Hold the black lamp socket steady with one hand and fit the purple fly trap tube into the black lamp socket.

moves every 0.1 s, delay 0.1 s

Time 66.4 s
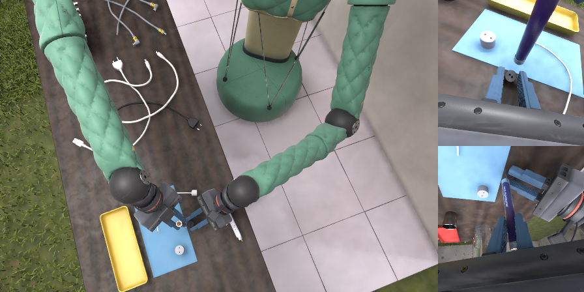C575 R474710251543582462566500575014e408632388 L478738251427556460452500588028e615750342

hold
hold
L500499501
L501500501
hold
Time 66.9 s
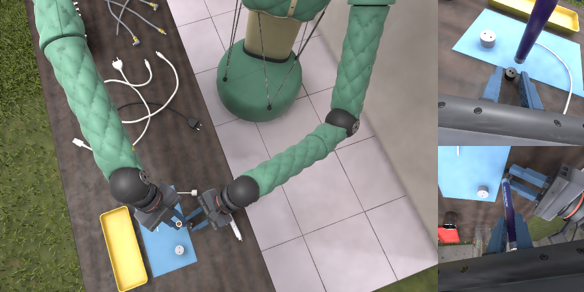C575 R474710251543582462566500575014e408632388 L478739251427556460452500588027e615750343

L501499500
L501498500500500500488
L501498501
hold
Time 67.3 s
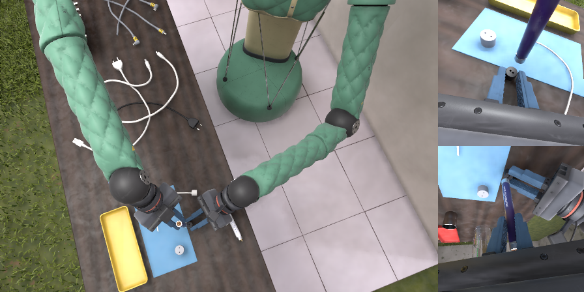C575 R474710251543582462566500575014e408632388 L478739251427556460452500588018e615750342

hold
hold
L501499501500500500496
hold
hold
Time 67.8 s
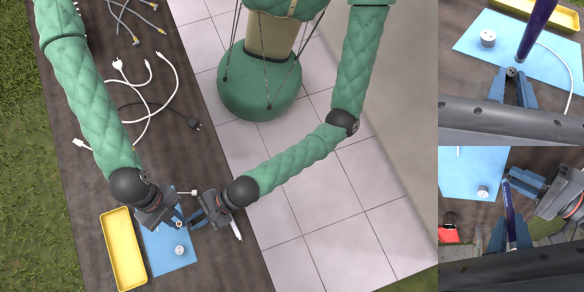C575 R474710251543582462566500575014e408632388 L478739251427556460452500588018e615750343

L501499501500500500510
L501499501500500500507
hold
hold
L500498500
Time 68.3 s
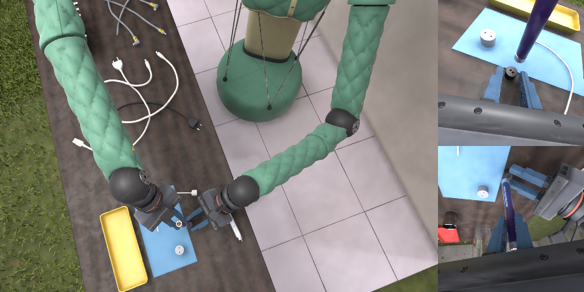C575 R474710251543582462566500575014e408633388 L478739251427556460452500588025e616750343

L498498499
L497499499
L498499499
hold
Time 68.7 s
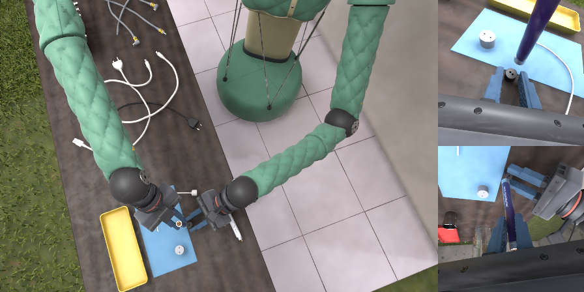C575 R474710251543582462566500575014e408632388 L477740251427556460452500588025e614750342

hold
L501498501500500500490
hold
hold
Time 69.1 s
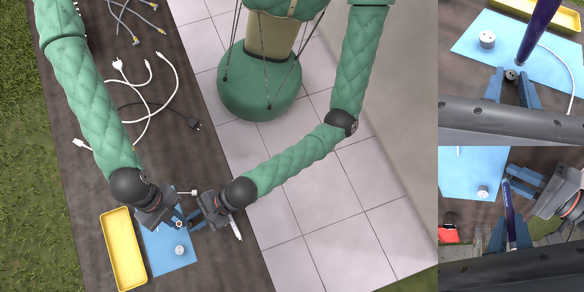C575 R474710251543582462566500575014e408632388 L477740251427556460452500588018e614750342

hold
hold
L501498501500500500496
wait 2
R503497501
R506496501
R508498501500501500500
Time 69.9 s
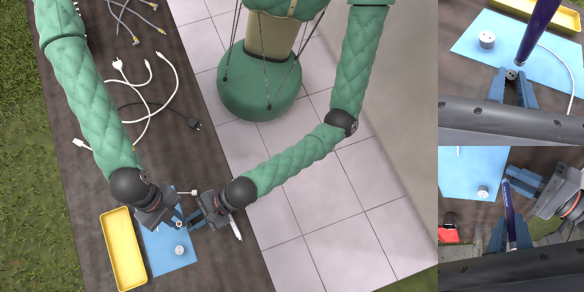C575 R475710251543582462566500575014e409632388 L477740251427556460452500588018e614749342

R509500502500502500500
R506504502500502500500 L501499500
R503505501
R502505500
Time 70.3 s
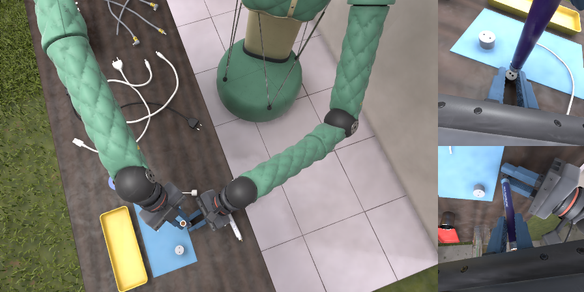C575 R477711251542582462568499573014e409632387 L477740251427556460452500588018e614749342

R502502501
R502500501
R501498501
hold
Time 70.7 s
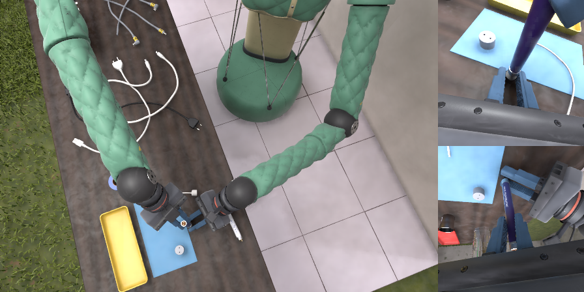C575 R477713251542582462568499574014e409632387 L477740250427556460452500588018e614749342

hold
R501499501
R501500500
R501501500
R502501501
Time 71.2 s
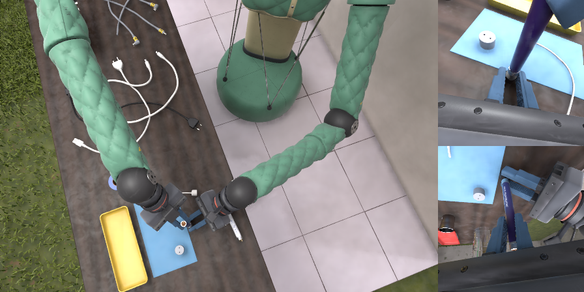C575 R477713251542582462568499574014e409633387 L477740250427556460452500588018e614749342

R501501501
R501500501
R501500501
hold
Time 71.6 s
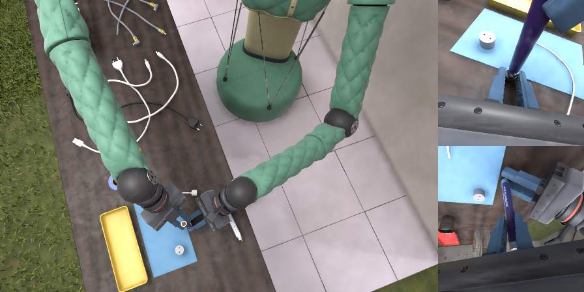C575 R477714251542582461568500574014e409633387 L477740250427556460452500588018e614749342

hold
R502500501
R502501501
R501503501
R501504501
R501505501
R502507501
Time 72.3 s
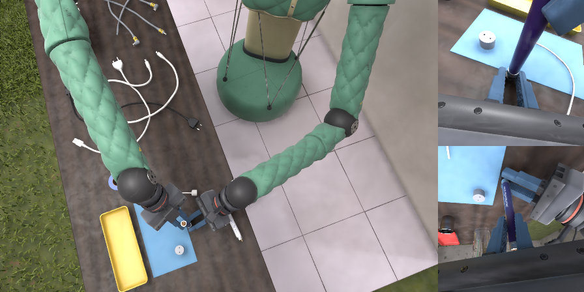C575 R477714251543582461568500574014e409634387 L477740250427556460452500588018e614749342

R502507500
R502507500
hold
hold
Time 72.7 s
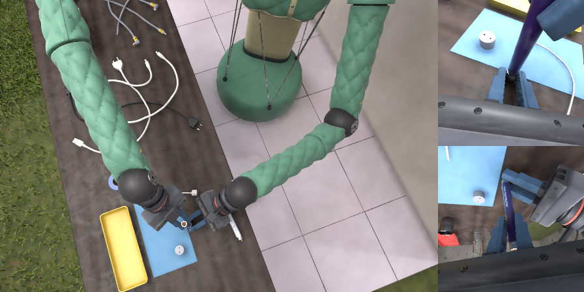C575 R477715251543582461568499574014e409634386 L477740250427556460452500588018e614749342

R501502501
R501500501
R501497501
R502495501500500501500
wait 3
